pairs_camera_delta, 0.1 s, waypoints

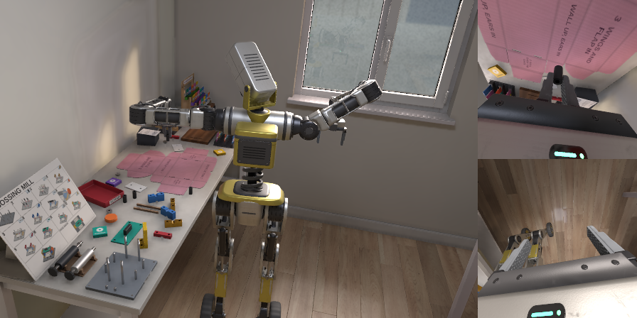R 467 -89 2156, -6 90 44, 99 10 -6, 110. L -380 -130 2244, -2 73 69, -99 -11 8, 16. Base. Camera 1072, 6 -90 -44

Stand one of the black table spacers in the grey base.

R: position x=+0 y=+0 z=+0 rotation rx=-0.1 ry=+0.1 rz=-0.1 | L: position x=+0 y=+0 z=+0 rotation rx=-0.1 ry=+0.3 rz=-0.1 grip=-8 | base forward=+0 left=+0 turn_left=+7.3
